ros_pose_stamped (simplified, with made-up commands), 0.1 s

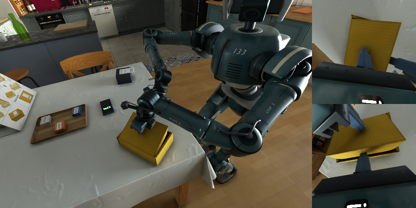R 492 -13 861, 50 35 -80, 57 -82 0, 0. L 568 32 870, 20 -28 -94, -83 -56 -1, 0. Base. Camera 637 470 1392, -25 -71 -66, -91 41 -9
right_pose: {position: {x: 0.4924, y: -0.0127, z: 0.8605}, orientation: {x: -0.905, y: -0.283, z: -0.304, w: 0.096}}
right_gripper: {position: 0.0000}
left_pose: {position: {x: 0.5685, y: 0.0317, z: 0.8705}, orientation: {x: 0.869, y: -0.463, z: 0.155, w: 0.079}}
left_gripper: {position: 0.0000}
base: {forward: 0.0000, left: 0.0000, turn_left: 0.000}

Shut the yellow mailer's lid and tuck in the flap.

right_pose: {position: {x: 0.4946, y: -0.0123, z: 0.8603}, orientation: {x: -0.904, y: -0.282, z: -0.306, w: 0.096}}
right_gripper: {position: 0.0002}
left_pose: {position: {x: 0.5676, y: 0.0314, z: 0.8694}, orientation: {x: 0.869, y: -0.463, z: 0.154, w: 0.081}}
base: {forward: -0.0001, left: -0.0002, turn_left: 0.000}
